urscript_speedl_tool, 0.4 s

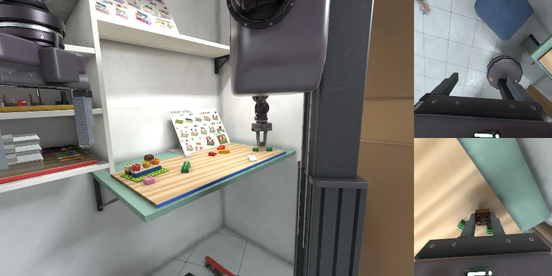R 321 252 1191, 0 100 0, 98 0 20, 31. L -204 48 254, 0 100 0, 19 0 98, 110. Base. Camera 308, -1 17 98, 100 4 0

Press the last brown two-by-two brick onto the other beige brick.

speedl(in_tool([-0.077, -0.221, -0.065, -0.02, 0.01, -0.22]), a=5) # right
rq_move(254) # right
speedl(in_tool([-0.002, -0.002, 0.000, 0.00, 0.00, 0.00]), a=5) # left
rq_move(0) # left
set_base([0.000, 0.000, 0.000])
